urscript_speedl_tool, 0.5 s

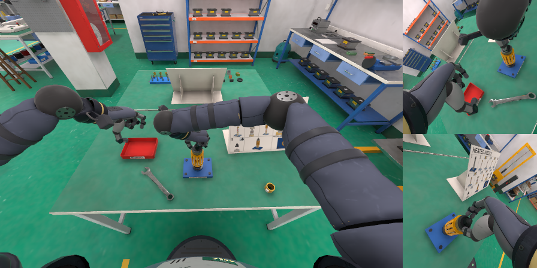R -19 481 368, 0 100 1, 87 0 49, 30, tips 15 24 124, 24 69 125, 7 69 125, -10 41 66, -21 39 60. L -238 375 337, 0 100 0, -49 0 -87, 38, tips 15 -10 114, 15 -83 115, 7 -44 74, -10 -40 66, -21 -39 60. Base. Head 0 48. Camera 683, 0 74 67, 100 0 0

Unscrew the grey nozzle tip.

speedl(in_tool([0.000, 0.000, 0.000, 0.00, 0.00, 0.02]), a=5) # right
rq_move(199) # right
set_thumb([0.001, 0.009, 0.000]) # right
set_index([0.000, -0.009, 0.000]) # right
set_middle([0.000, -0.010, 0.000]) # right
set_ring([0.000, 0.000, 0.000]) # right
set_little([0.000, 0.000, 0.000]) # right
speedl(in_tool([0.000, 0.000, 0.000, 0.00, 0.00, 0.00]), a=5) # left
rq_move(153) # left
set_thumb([0.000, 0.000, 0.000]) # left
set_index([0.000, 0.000, 0.000]) # left
set_middle([0.000, 0.000, 0.000]) # left
set_ring([0.000, 0.000, 0.000]) # left
set_little([0.000, 0.000, 0.000]) # left
set_base([0.000, 0.000, 0.000])
set_head([0.00, 0.00])
